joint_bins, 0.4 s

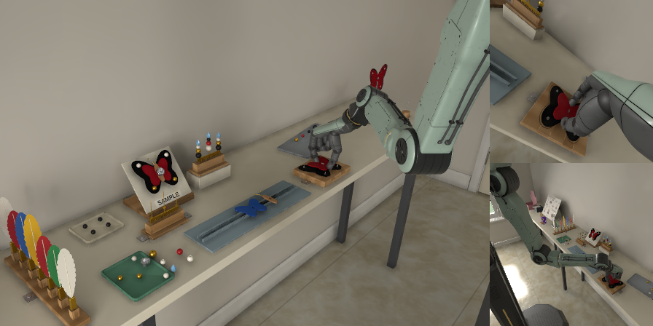R joints 41 11 85 26 -69 -46, 547 -278 42, 0 0 -100, 100 2 0, 17, tips 20 31 148, 20 81 150, 8 54 76, -13 52 68. Torso joints 753. Base. Camera -185 848 694, 62 -65 -45, -71 -70 3

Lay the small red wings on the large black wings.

128 128 128 128 128 128 52 128 124 128 127 132 128 128 128 128 128 128 128 128 128 128 128
